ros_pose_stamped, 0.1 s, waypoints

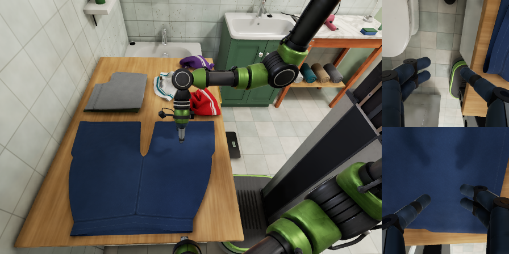R 485 -99 911, 3 0 -100, 8 -100 0, 44, tips 0 -31 145, 12 30 146, -12 30 146. L 455 352 928, 6 3 -100, 4 -100 -2, 45, tips 0 31 145, 12 -30 147, -12 -30 147. Base. Camera 454 382 1564, -1 -62 -78, -100 -2 3
right_pose: {position: {x: 0.4846, y: -0.0991, z: 0.9106}, orientation: {x: -0.999, y: -0.038, z: -0.013, w: 0.000}}
right_gripper: {position: 0.0440}
right_thumb: {thumb_x: 0.0000, thumb_y: -0.0311, thumb_z: 0.1453}
right_index: {index_x: 0.0115, index_y: 0.0300, index_z: 0.1464}
right_middle: {middle_x: -0.0115, middle_y: 0.0300, middle_z: 0.1464}
left_pose: {position: {x: 0.4550, y: 0.3524, z: 0.9285}, orientation: {x: -0.999, y: -0.020, z: -0.032, w: 0.012}}
left_gripper: {position: 0.0445}
left_thumb: {thumb_x: 0.0000, thumb_y: 0.0314, thumb_z: 0.1453}
left_index: {index_x: 0.0115, index_y: -0.0302, index_z: 0.1467}
left_middle: {middle_x: -0.0115, middle_y: -0.0302, middle_z: 0.1467}
base: {forward: 0.0000, left: 0.0000, turn_left: 0.000}

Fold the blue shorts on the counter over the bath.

right_pose: {position: {x: 0.4519, y: -0.1259, z: 0.9100}, orientation: {x: -0.996, y: 0.085, z: -0.005, w: 0.002}}
right_gripper: {position: 0.0437}
right_thumb: {thumb_x: 0.0000, thumb_y: -0.0314, thumb_z: 0.1454}
right_index: {index_x: 0.0115, index_y: 0.0300, index_z: 0.1462}
right_middle: {middle_x: -0.0115, middle_y: 0.0300, middle_z: 0.1462}
left_pose: {position: {x: 0.4569, y: 0.3219, z: 0.9238}, orientation: {x: -0.990, y: -0.141, z: -0.002, w: 0.001}}
left_gripper: {position: 0.0451}
left_thumb: {thumb_x: 0.0000, thumb_y: 0.0317, thumb_z: 0.1453}
left_index: {index_x: 0.0115, index_y: -0.0309, index_z: 0.1467}
left_middle: {middle_x: -0.0115, middle_y: -0.0309, middle_z: 0.1467}
base: {forward: -0.0005, left: 0.0000, turn_left: -0.001}
